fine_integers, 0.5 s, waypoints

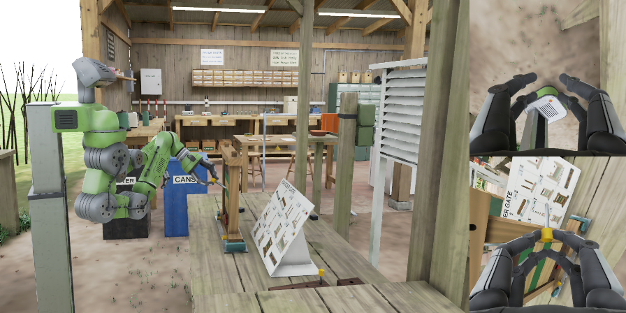R 501 -79 986, 67 -37 -65, -73 -15 -67, 12, tips 18 -15 146, 18 13 146, -18 4 146, -18 -7 146. L 414 620 801, -2 -7 -100, 82 -57 2, 34, tips 18 25 147, 18 -25 147, -18 -25 147, -18 25 146. Base. Camera -2 -1519 1364, 38 91 -18, 92 -38 1
50118,-7943,98606,-18827,18721,-11817,1195,1823,-1462,14630,1842,1333,14624,-1842,394,14598,-1842,-657,14602,41398,62010,80133,27343,14363,-830,3394,1846,2495,14658,1842,-2499,14700,-1842,-2527,14689,-1842,2511,14645,0,0,0

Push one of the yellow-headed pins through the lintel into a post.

49952,5474,102242,-24846,12526,-13085,0,1823,-93,14049,1842,-577,13749,-1842,-1505,13574,-1842,1188,13652,41385,62016,80182,27345,14364,-820,3408,1835,2511,14629,1842,-2535,14648,-1842,-2516,14700,-1842,2527,14634,15,0,-1
